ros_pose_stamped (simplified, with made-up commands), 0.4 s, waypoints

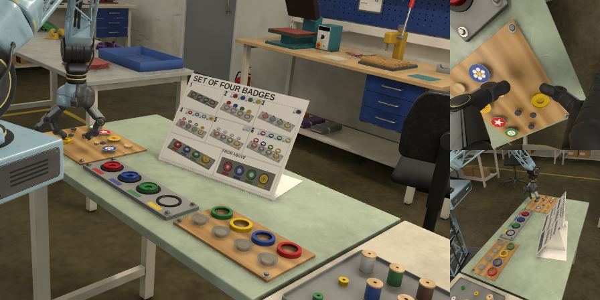R 690 352 43, -1 0 -100, -60 80 1, 55, tips 0 -40 163, 30 125 157, 0 38 165, -30 124 157. Camera -482 -787 615, 83 43 -34, 49 -87 9
pose: {position: {x: 0.6901, y: 0.3525, z: 0.0434}, orientation: {x: 0.317, y: -0.948, z: -0.002, w: 0.005}}
gripper: {position: 0.0548}
thumb: {thumb_x: 0.0000, thumb_y: -0.0400, thumb_z: 0.1628}
index: {index_x: 0.0303, index_y: 0.1248, index_z: 0.1567}
middle: {middle_x: 0.0000, middle_y: 0.0381, middle_z: 0.1653}
ring: {ring_x: -0.0303, ring_y: 0.1244, ring_z: 0.1568}

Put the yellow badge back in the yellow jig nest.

pose: {position: {x: 0.7122, y: 0.4292, z: 0.0347}, orientation: {x: 0.318, y: -0.948, z: -0.002, w: 0.002}}
thumb: {thumb_x: 0.0000, thumb_y: -0.0395, thumb_z: 0.1622}
index: {index_x: 0.0303, index_y: 0.1243, index_z: 0.1564}
middle: {middle_x: 0.0000, middle_y: 0.0380, middle_z: 0.1649}
ring: {ring_x: -0.0303, ring_y: 0.1240, ring_z: 0.1571}
